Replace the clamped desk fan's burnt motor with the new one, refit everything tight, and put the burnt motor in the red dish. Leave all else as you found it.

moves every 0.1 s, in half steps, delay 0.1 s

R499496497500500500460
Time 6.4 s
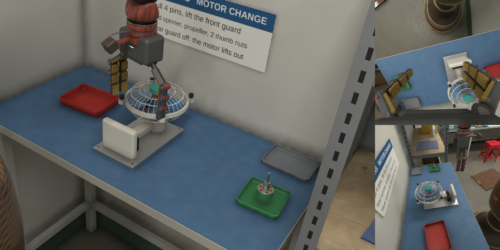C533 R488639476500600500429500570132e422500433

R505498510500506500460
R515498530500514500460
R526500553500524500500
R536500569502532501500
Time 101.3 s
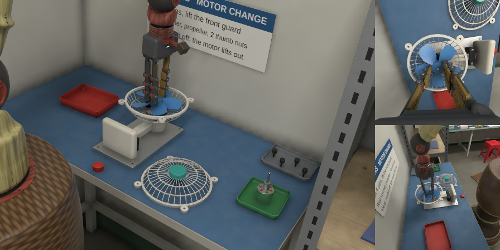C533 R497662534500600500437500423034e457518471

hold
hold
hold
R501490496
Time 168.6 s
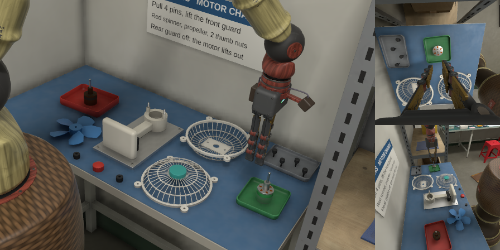C533 R563661469499600499445499416027e489523441

R521512482
R506504496
hold
R498496499500500500500
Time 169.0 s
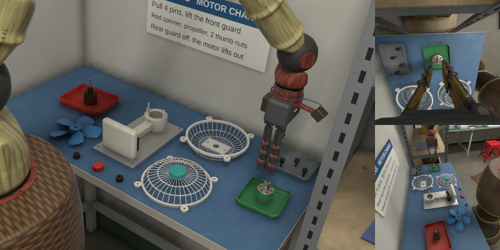C533 R568664465499600499445499416027e493526439

R498496499
hold
hold
hold
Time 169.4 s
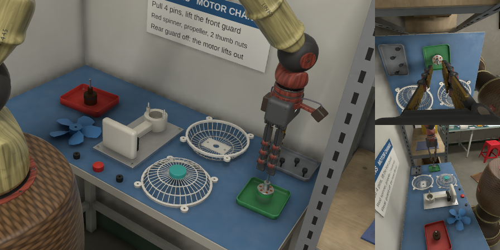C533 R568664465499600499445499416027e493526439

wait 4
R495496502
hold
hold
hold
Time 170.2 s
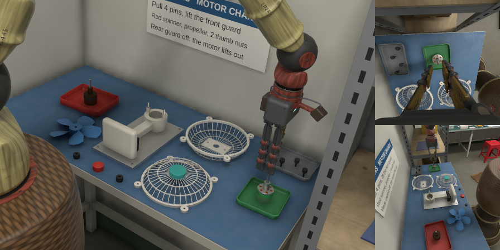C533 R568663466499600499445499416027e493526440

hold
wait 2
R502514494
R508530490
R505544491
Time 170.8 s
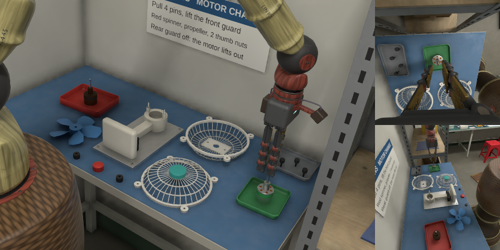C533 R568666465499600499445499416027e494527439

R501546498
R496544501
R496536501
R496520501
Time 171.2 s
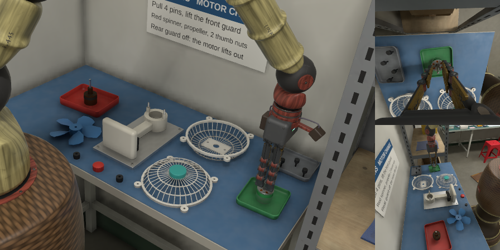C533 R569676464499600499445498416027e498533440

hold
hold
R498494499500500500473
R498496499
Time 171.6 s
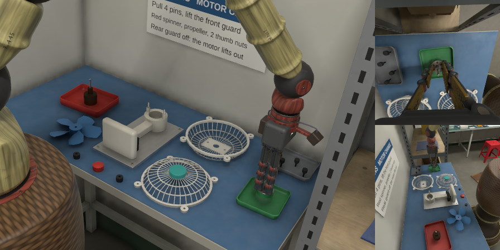C533 R569678464499600499445499416027e499534441

hold
hold
hold
hold
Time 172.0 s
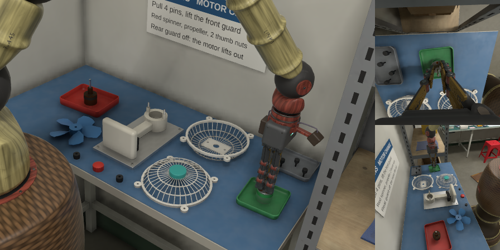C533 R569678464499600499445498416015e500534441

hold
hold
hold
hold
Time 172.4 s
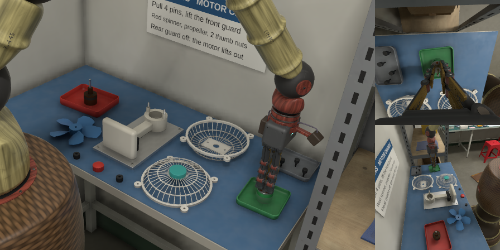C533 R569678464499600499445498416014e500534441

R497492501
R492474504
R485454512
R461450533
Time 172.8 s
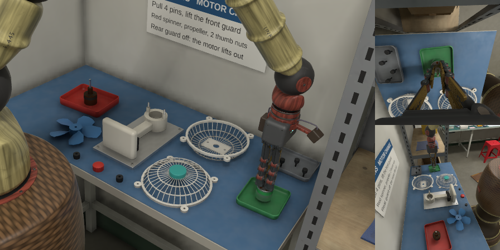C533 R568675465499600499445499416014e499533441

R438458557
R422466573
R421470577500500500500
R419474576
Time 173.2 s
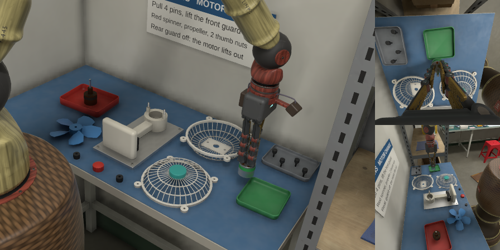C533 R555667478500600499445499416014e489525445

R420474574
R420472574
R419472576
R419474576
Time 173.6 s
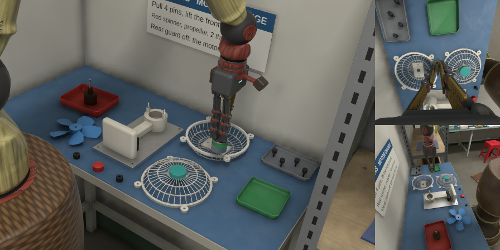C533 R538662494500600499445499416014e478520452

R419472576
R420472574
R422472575
R422476575
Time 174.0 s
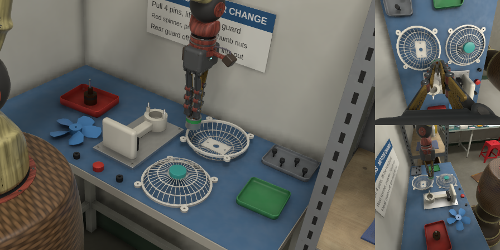C533 R521657511500600499445499416014e467516457

R421480577
R422488575
R426496570
R443508555
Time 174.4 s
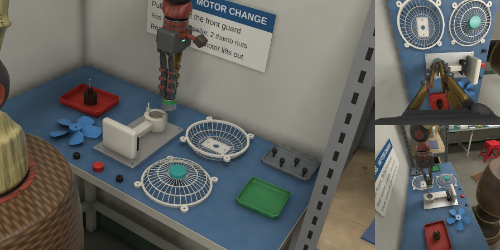C533 R504654527500600498445499416014e459515464

R462518536
R483528513
R496530501
R501530498
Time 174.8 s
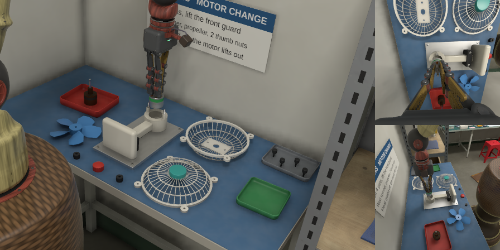C533 R497659534499600499445498416014e456517470

R499524497
R499512497
hold
hold
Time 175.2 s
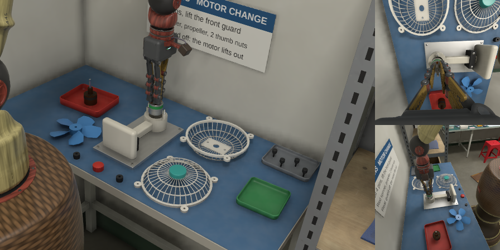C533 R497664534499600499445499416013e458520472

hold
R501496498
hold
R503496497
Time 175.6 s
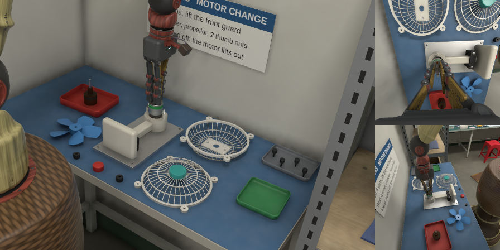C533 R497664534499600499445499416013e458520472

hold
R501496496
hold
hold
R501514496
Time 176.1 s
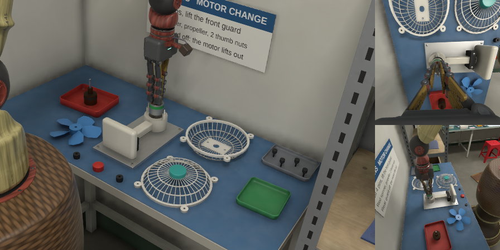C533 R497664534499600499445499416013e458520472

R501530496
R499534497
R501522498
R499510497
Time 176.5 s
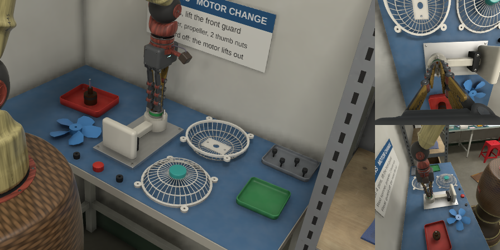C533 R497670534499600499445498416014e460523474

hold
hold
R499500497500500500513
hold
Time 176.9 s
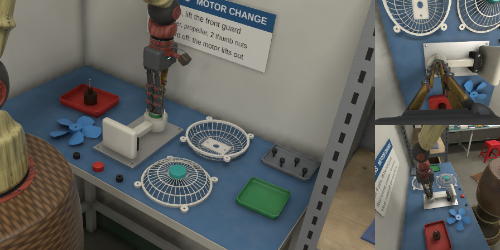C533 R497671534499600499445499416014e460524475

hold
hold
hold
hold
